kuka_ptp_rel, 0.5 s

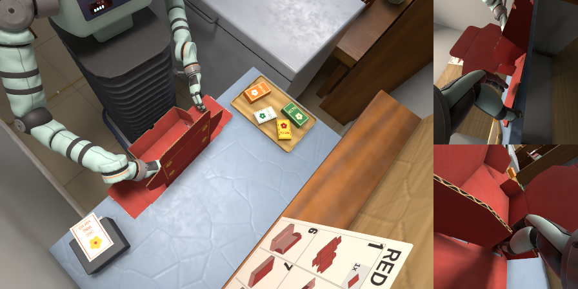R joints 23 29 -19 89 83 -71 -45, 490 -166 16, 26 5 -96, 23 97 11, 0, tips 11 33 104, 18 42 105, 4 42 105. L joints -18 14 -29 117 -15 -26 3, 361 118 17, 63 10 -77, -65 61 -45, 52, tips 13 -7 104, 17 -71 105, 3 -72 105. Torso joints 266. Base. Camera 727 -235 903, -22 30 -93, 65 75 9

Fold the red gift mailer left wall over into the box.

R: PTP_REL {A1 -0.02, A2 -0.02, A3 0.01, A4 -0.08, A5 0.03, A6 0.03, A7 -0.10}
L: PTP_REL {A1 6.07, A2 -1.91, A3 -3.05, A4 9.67, A5 7.72, A6 -18.95, A7 1.35}
L: GRIP(51.3)
L: SET_thumb({thumb_x -1.6, thumb_y -0.4, thumb_z -0.2})
